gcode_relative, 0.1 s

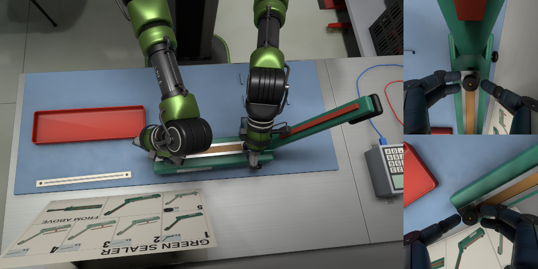R 661 -145 949, 1 0 -100, 41 91 0, 30, tips 0 -24 130, 12 23 131, -12 23 131. L 656 91 949, -1 0 -100, 100 -6 -1, 31, tips 0 25 130, 12 -23 131, -12 -23 130. Base. Camera 876 -108 1756, -31 9 -95, 9 99 6

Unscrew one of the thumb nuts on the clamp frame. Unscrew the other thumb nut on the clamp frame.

T1 G91 G1 X0.0 Y0.0 Z0.0 A0.0 B0.0 C0.0 S30.1
T2 G91 G1 X0.0 Y-0.8 Z-0.1 A0.0 B0.0 C0.0 S30.3
